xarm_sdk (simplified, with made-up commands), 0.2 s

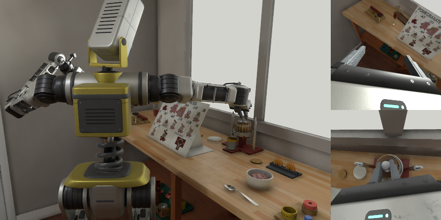R 501 -667 190, 45 -42 -79, -68 -73 0, 21. L 517 215 379, 63 -44 -64, -58 -82 0, 110. Base. Camera -929 -177 551, 98 -3 -22, -3 -100 0
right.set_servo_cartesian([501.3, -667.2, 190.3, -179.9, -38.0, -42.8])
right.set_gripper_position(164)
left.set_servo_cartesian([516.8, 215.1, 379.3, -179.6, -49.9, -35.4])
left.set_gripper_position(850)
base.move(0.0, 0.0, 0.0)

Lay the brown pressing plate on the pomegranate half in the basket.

right.set_servo_cartesian([500.3, -666.8, 175.9, -179.9, -38.0, -42.6])
right.set_gripper_position(88)
left.set_servo_cartesian([516.7, 215.2, 379.4, -179.7, -49.9, -35.4])
